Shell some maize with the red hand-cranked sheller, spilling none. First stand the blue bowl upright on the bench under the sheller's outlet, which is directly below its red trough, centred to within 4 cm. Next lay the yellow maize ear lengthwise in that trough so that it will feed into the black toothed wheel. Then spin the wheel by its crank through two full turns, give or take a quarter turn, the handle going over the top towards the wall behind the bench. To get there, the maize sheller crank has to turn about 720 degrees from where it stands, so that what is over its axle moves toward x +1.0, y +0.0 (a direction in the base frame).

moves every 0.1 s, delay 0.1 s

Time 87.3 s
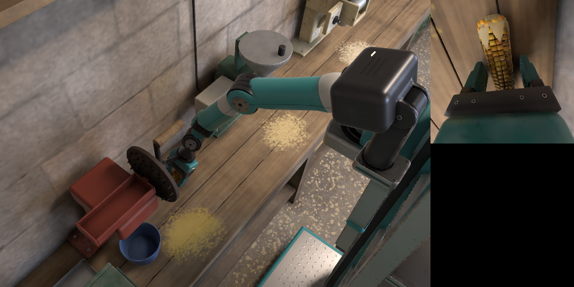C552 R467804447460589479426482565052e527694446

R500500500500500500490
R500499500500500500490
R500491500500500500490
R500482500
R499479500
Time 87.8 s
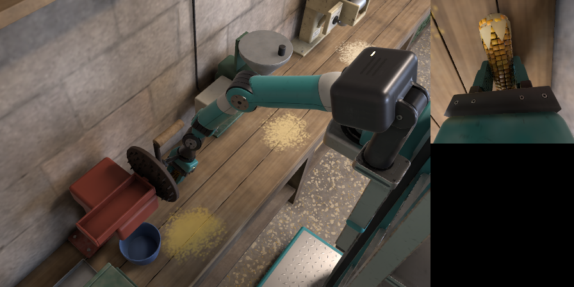C552 R467801447460589479426482565040e526693446

R500482500
R500488500
hold
hold
hold
R495484501500501501500
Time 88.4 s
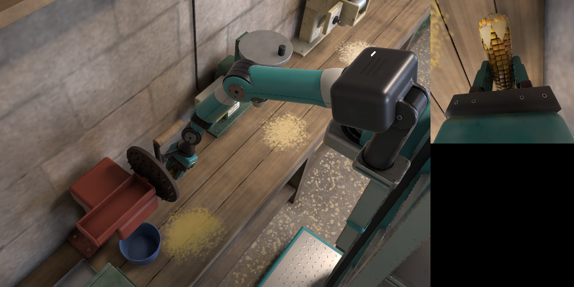C552 R467795447460589479426482565040e524684447

R489467502
R484453503500502502500
R484450503500502503500
R483447502501502504500
R483448501501502503500
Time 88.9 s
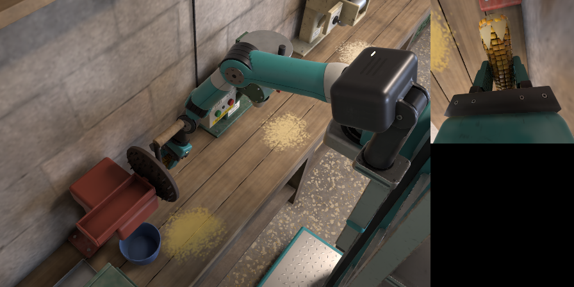C552 R461777448456588480429480567040e521667448

R483448499501502503500
R483448497501501503500
R483448494501501503500
R483448492502502504500
R482449488502502504500
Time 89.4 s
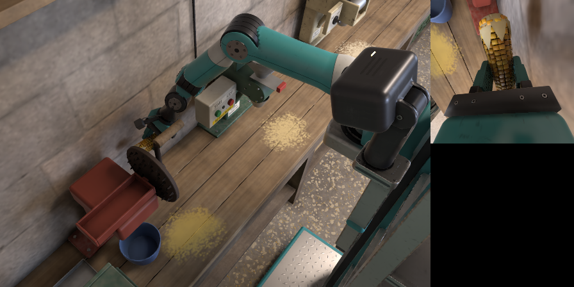C552 R452749447451585484432474569040e522644443

R481451484503501503500
R480453480503500503500
R479455476503500503500
R480460471503500502500
R481462465503499502500
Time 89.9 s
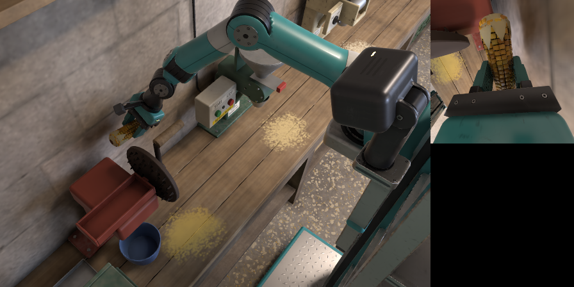C552 R442722438445583489435466568040e524627433

R484468461503498502500
R486473457503498502500
R489478452503498501500
R492484450503498500500
R495491447502497500500
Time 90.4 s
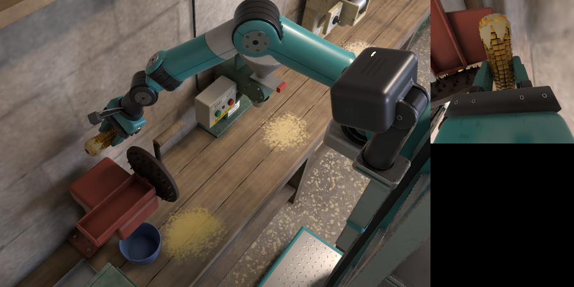C552 R433706415443582492434460564040e525619416

R499498446502497501500
R505509450502498501500
R510519453501498500500
R512528464501498500500
R512533476
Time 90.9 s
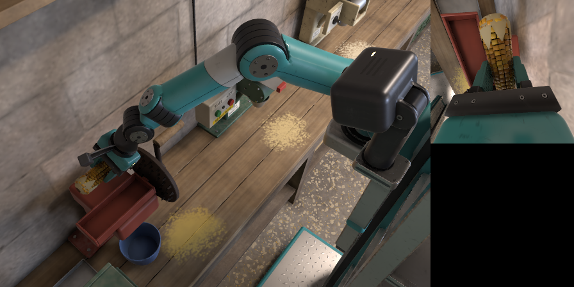C552 R434707387443582493432458560040e525621400

R509528487500499500500
R505521495
R502512499
R501506499
hold
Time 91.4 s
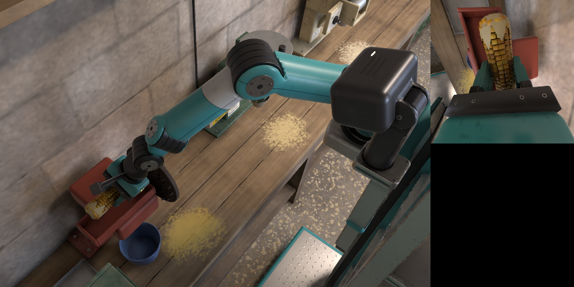C552 R437721380443582492431458558040e522627395

R500501500
hold
hold
R499506500
R498512500
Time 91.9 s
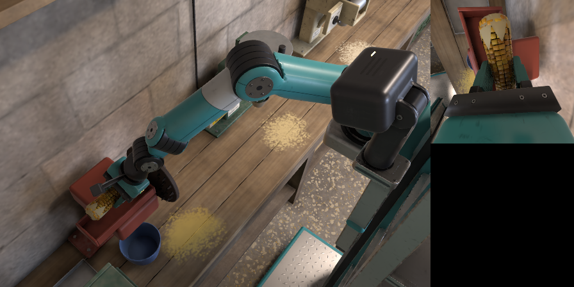C552 R437721380443582492431458558040e522627394

R498515501
R499514501
R499514501
R498512501500500500510
R499507501
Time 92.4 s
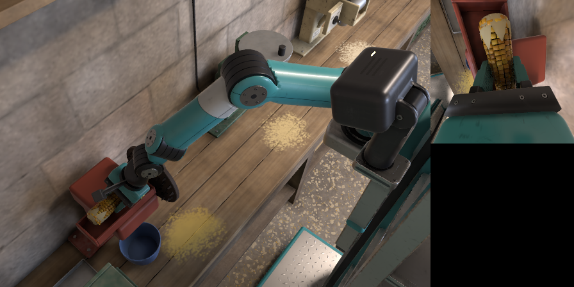C552 R437729380443582492431458558040e520633394

hold
hold
hold
hold
hold
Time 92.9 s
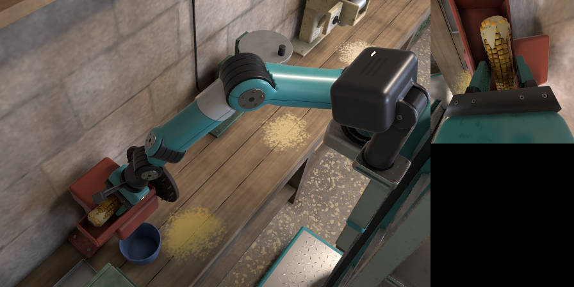C552 R436731380443582492431458558050e519635394

R506488500500500499500
R513474500
R518464503499500499500
R522462509498499498500
R524461515497499498500
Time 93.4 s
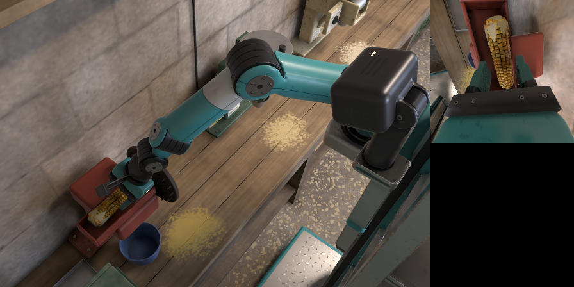C552 R441721381444583492430459559050e523625395

R525463521496499498503
R525467526495498498500
R525472530493498498500
R525478534492498499500
R525483537491497499505
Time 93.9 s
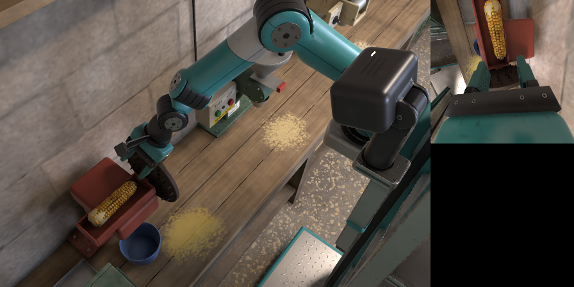C552 R455702393447583483427466560053e535605407

R526487538490497499500
R527491539490497499500
R528496539490498500500
R526502536490499500500
R520512528492499500500
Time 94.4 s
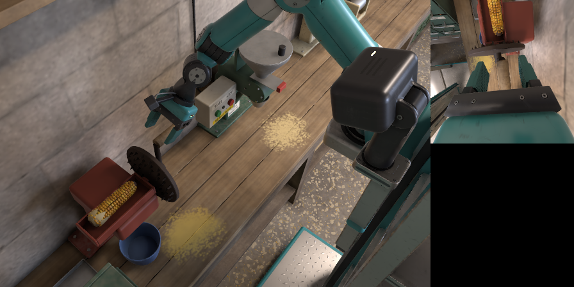C552 R470696413449579466424477561058e544598426

R510522517495500500500
R502523508497501500500
R497518502
R497510499
hold
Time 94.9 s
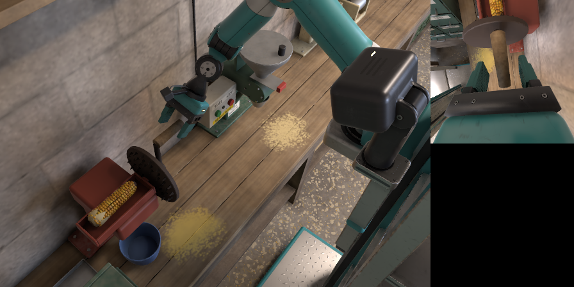C552 R475705422448575459425483563058e541604436

hold
R500500500500500500462
hold
hold
hold
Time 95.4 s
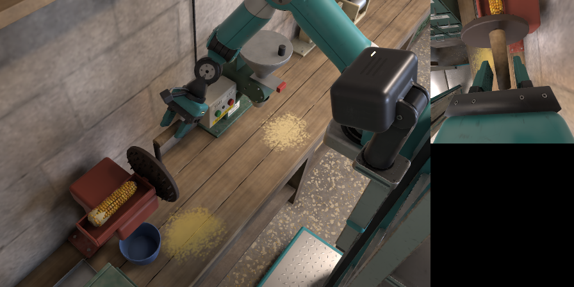C552 R474706422448575459425483563030e541605437

hold
hold
R500500499500500500494
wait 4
R487503510
R474507521
R464517529
R463528530501500501504
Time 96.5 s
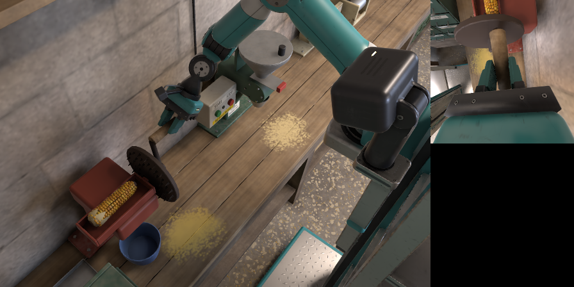C552 R470707426450576458424484563025e538608439

R467539527
R473546522
R482552515
R488557509502501501500
R498557502
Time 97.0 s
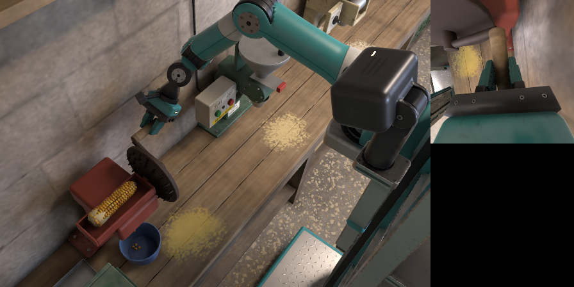C552 R454728439449575458424484563026e527634448

R505558496
R514556489
R520550483
R528543477
R534535472
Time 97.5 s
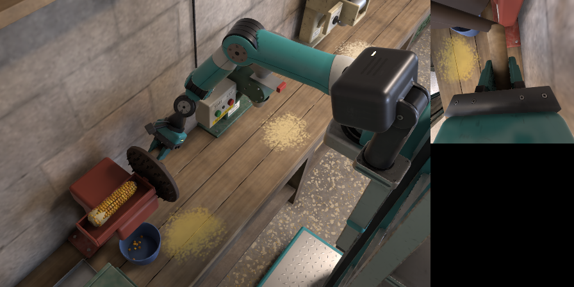C552 R459756435449575459424483563026e523654449

R540523467
R543510464
R543493464
R542481464
R537467469
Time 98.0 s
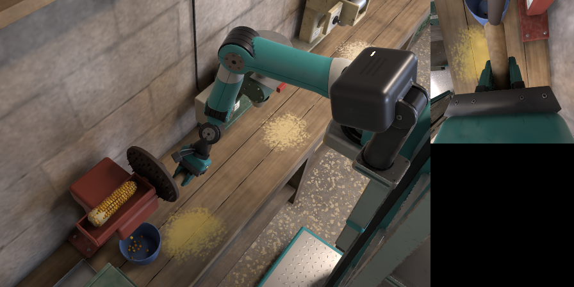C552 R479766418449576460425483564025e520654444

R531458473
R522450481
R515445486
R505441494
R497440500
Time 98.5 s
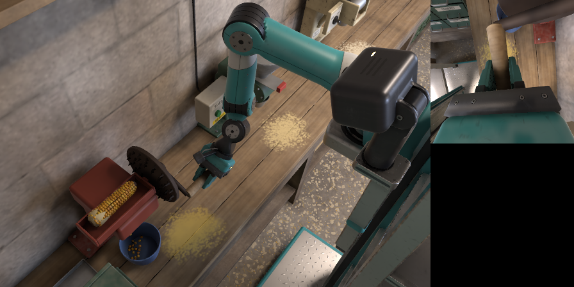C552 R495744405450577460424483563026e523632436

R488443508
R480446514
R472452521
R465459527
R460472531
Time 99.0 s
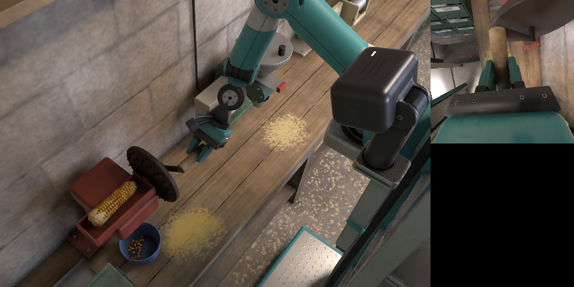C552 R489715410450576458423484562025e538606433

R454481536
R454496537
R455509536
R458523534
R463534530
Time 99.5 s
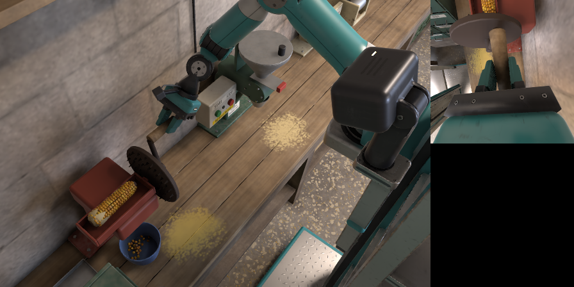C552 R467708427450576459424484563025e537610440

R471542524
R478549518
R486555511
R494557505
R503558498
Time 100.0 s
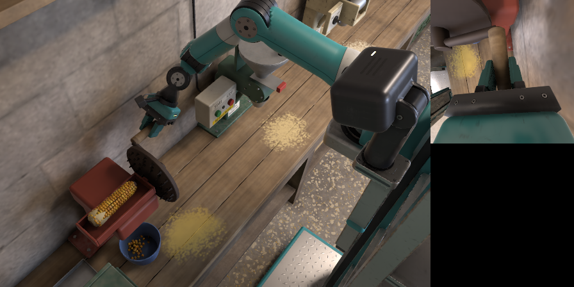C552 R453731439449575459424484563026e526637449

R510555492
R519551485
R525544480
R533538473
R538528469
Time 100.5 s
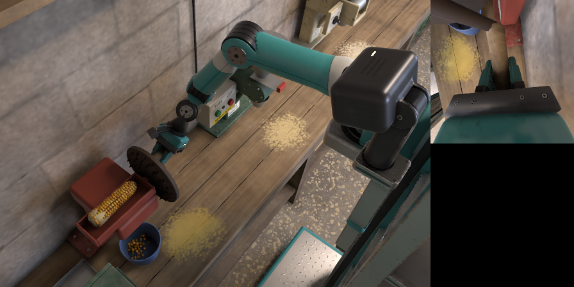C552 R460759433448575459425483563025e522656449

R543514465
R543499464
R543484464
R539472467
R533460472
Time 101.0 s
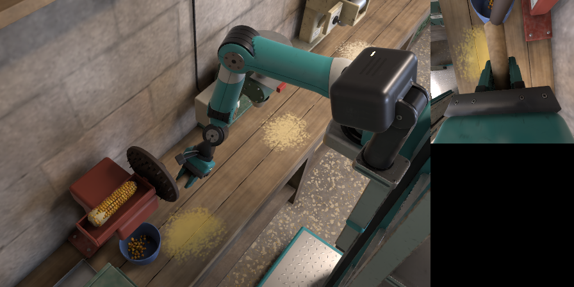C552 R482765416449576460425483564025e520653443

R525453478
R517446484
R509443491
R500440498
R491440505
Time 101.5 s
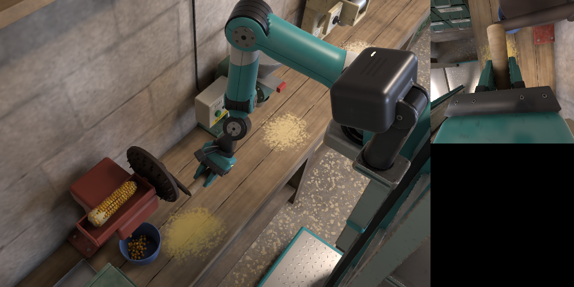C552 R495740405450577460424483563026e524628436

R482445512
R474448519
R467456525
R462464530
R463477529
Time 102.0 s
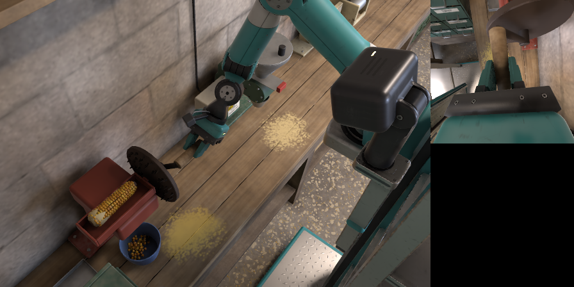C552 R487713411450576458424484563026e540604433

R468488525
R479494516
hold
hold
hold
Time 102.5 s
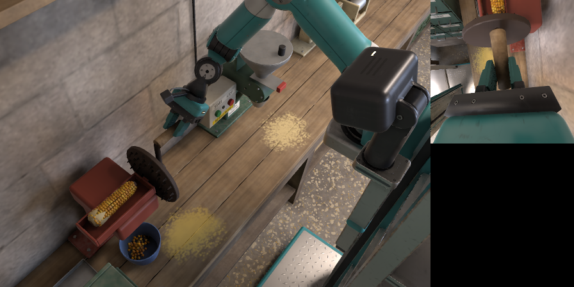C552 R475706421449576459424483563025e541605436

hold
hold
R497500501500501501525
hold
hold
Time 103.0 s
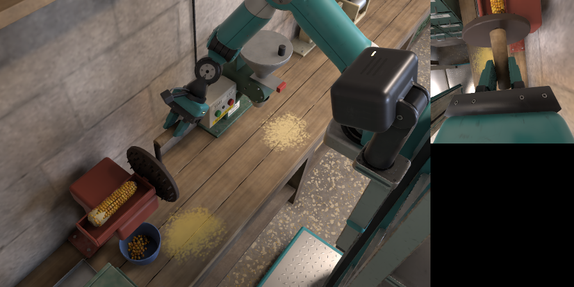C552 R475706421449576459424483563028e541605437

R500499500
R501499500500500500508
R503493502
R507486506500500500515
R511477509
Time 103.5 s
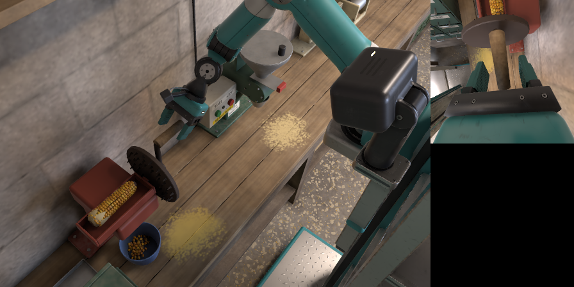C552 R475705422448575459425483563058e541604436

R514471511500500500514
R515469512
R515470512500500499507
R511475509
R509481507500500500500
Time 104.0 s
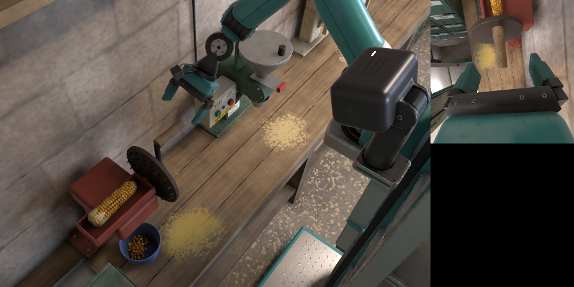C552 R482690428448576460425483563094e553594436

R505490504
hold
hold
hold
hold
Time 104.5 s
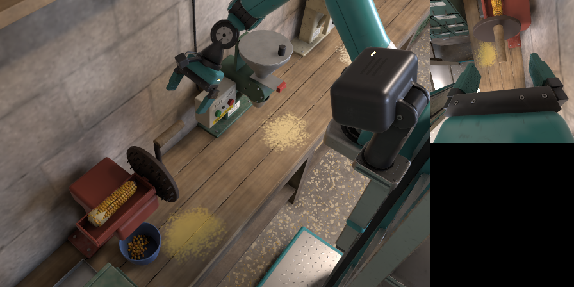C552 R485685430448576460425483563094e558591436

hold
hold
hold
hold
hold
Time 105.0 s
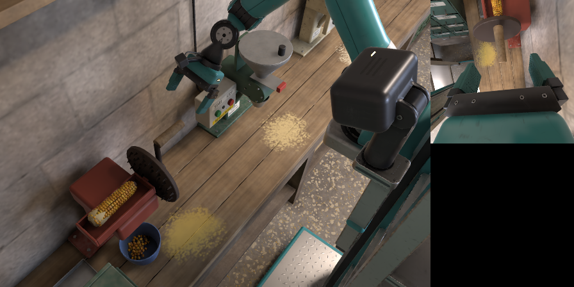C552 R485685430448576460425483563094e558591436

done
